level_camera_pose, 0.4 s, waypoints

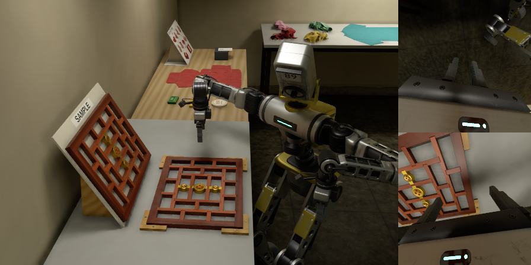R -8 870 1597, 1 100 -1, 9 1 100, 110. L 401 931 1115, 0 100 0, 44 0 90, 29. Base. Camera 1028, -1 48 88, 100 2 0
R498717649501600499509501600110 L600733529500600500544500590029 B500500500

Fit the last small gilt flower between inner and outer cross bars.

R497716651500600500509500600110
